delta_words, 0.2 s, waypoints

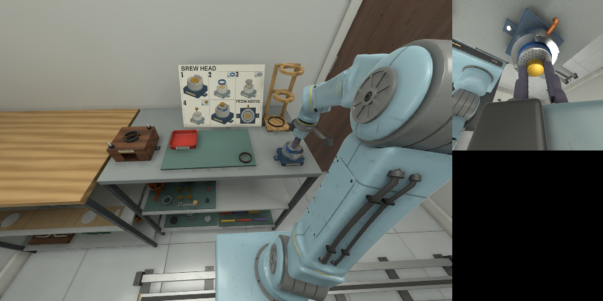R 272 418 423, 0 100 1, 67 0 74, 24. Base. Camera 516, 0 73 68, 100 0 0

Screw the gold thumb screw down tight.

R left 2 away 5 tipnear 1 cw 25 close 24 B500500500
